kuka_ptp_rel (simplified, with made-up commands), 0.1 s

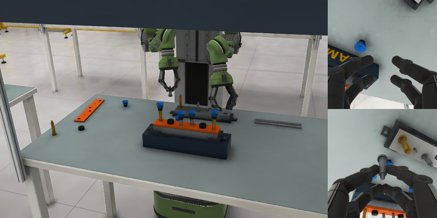R joints -36 -43 49 110 137 118 59, 347 -24 141, 32 16 -93, -44 90 0, 7, tips 18 -11 146, 18 12 146, -18 5 145, -18 -6 145. L joints -1 -43 65 87 134 108 85, 441 241 120, 33 19 -92, -50 86 0, 29, tips 18 23 146, 18 -23 146, -18 -23 147, -18 23 146. Torso joints 822. Base. Camera 1749 444 726, -85 -31 -42, -32 95 -3

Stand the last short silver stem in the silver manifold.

R: PTP_REL {A1 0.04, A2 -0.23, A3 -0.05, A4 0.28, A5 0.07, A6 -0.10, A7 0.03}
R: GRIP(0.0)
L: PTP_REL {A1 -0.18, A2 -0.21, A3 0.05, A4 0.22, A5 -0.13, A6 0.06, A7 0.12}
